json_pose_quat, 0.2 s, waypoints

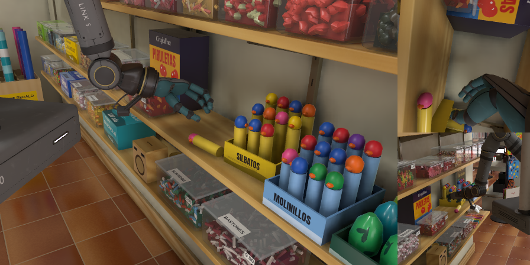R 390 310 760, 79 -19 -58, 38 90 23, 28, tips 13 19 105, 18 60 106, 3 60 105. Camera 528 -385 1025, -18 90 -40, 98 21 2
{"arm": {"position": [0.390, 0.310, 0.760], "rotation": [0.459, 0.227, 0.859, 0.011], "gripper": 0.028, "thumb": [0.013, 0.019, 0.105], "index": [0.018, 0.060, 0.106], "middle": [0.003, 0.060, 0.105]}}

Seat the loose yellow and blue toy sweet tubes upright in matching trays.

{"arm": {"position": [0.389, 0.310, 0.760], "rotation": [0.459, 0.228, 0.859, 0.011], "middle": [0.003, 0.059, 0.105]}}
